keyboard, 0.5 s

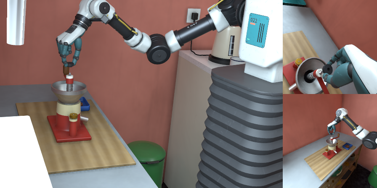R -228 436 1527, 0 100 0, -67 0 -74, 11, tips 15 28 124, 16 65 125, 7 45 63, -10 43 56, -22 42 51. Base. Camera 714, 3 33 94, 100 -8 0

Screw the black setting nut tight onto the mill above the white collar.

> d1 f22 w1 x11 thumb 0 1 0 index 0 -1 -1
